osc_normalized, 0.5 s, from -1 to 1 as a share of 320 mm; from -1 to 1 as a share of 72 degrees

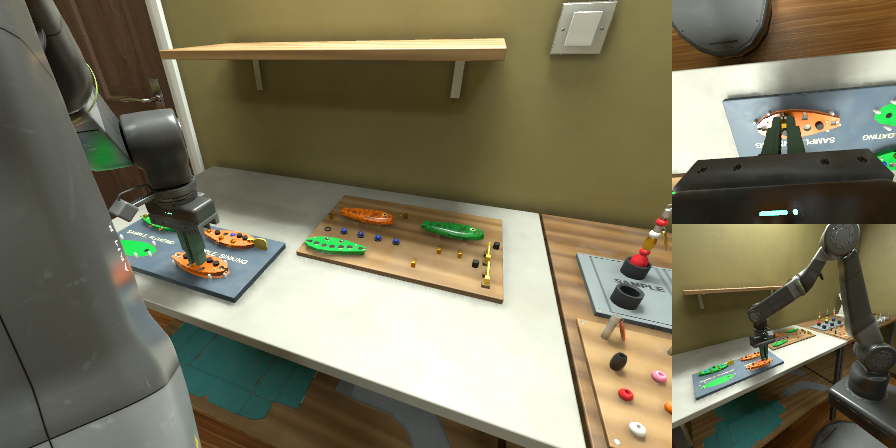R 411 311 60, 0 0 -100, 1 100 0, 7. Base. Camera 67 -121 421, 78 34 -53, 38 -93 -3

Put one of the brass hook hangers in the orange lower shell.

[-0.002, -0.005, -0.020, 0.000, 0.000, 0.000, 1.00, 0.000, 0.000, 0.000]
